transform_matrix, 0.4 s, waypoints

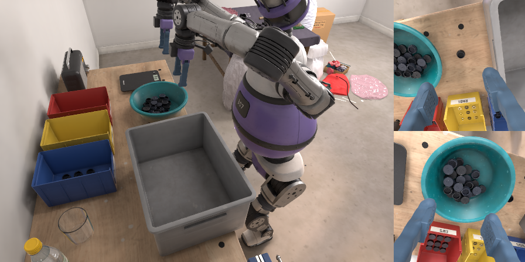R 439 -242 1172, 14 9 -99, -5 100 8, 55. L 431 22 1181, 15 -6 -99, -5 100 -6, 55. Camera 589 814 1667, -19 -71 -68, -96 27 -1
right matrix: -0.988 -0.046 0.144 0.439 -0.034 0.996 0.086 -0.242 -0.148 0.080 -0.986 1.172; gripper: 0.055
left matrix: -0.988 -0.049 0.149 0.431 -0.058 0.997 -0.056 0.022 -0.146 -0.064 -0.987 1.181; gripper: 0.055

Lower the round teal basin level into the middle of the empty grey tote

right matrix: -0.971 -0.073 0.229 0.500 -0.043 0.991 0.130 -0.315 -0.237 0.117 -0.965 1.042; gripper: 0.048
left matrix: -0.967 -0.070 0.246 0.481 -0.096 0.991 -0.097 -0.056 -0.237 -0.117 -0.964 1.044; gripper: 0.048
